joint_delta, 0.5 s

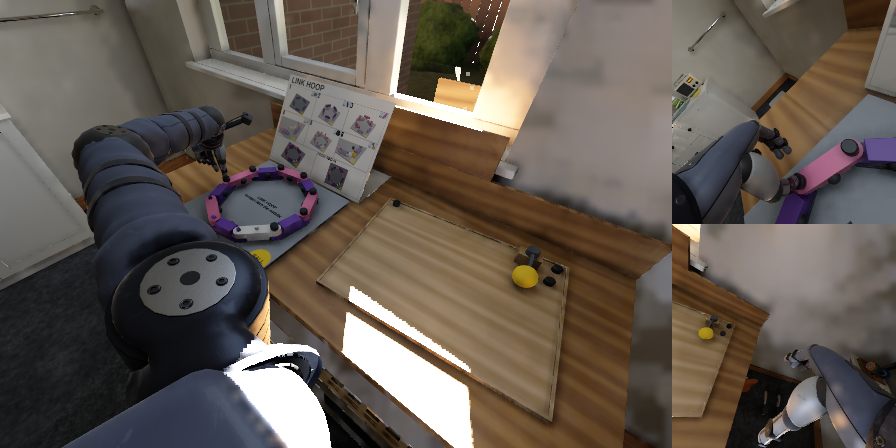R joints 111 36 -79 112 79 -96 74, 500 -97 1061, 0 0 -100, 100 0 0, 96, tips 15 -12 123, 21 106 124, 4 106 125, -13 107 122, -28 104 102. L joints 81 99 -100 52 71 -53 60, 227 899 803, 0 0 -100, 7 -100 0, 32, tips 14 -23 124, 24 -70 125, 6 -70 125, -10 -40 66, -22 -39 59. Torso joints 568. Head 56 43. Camera 97 68 1284, 41 60 -68, 83 -56 0

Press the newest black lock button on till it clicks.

R501495499497500499501500 L493490479487517520504499t501499500i500500500m500500500r500500500l500500500 E499500
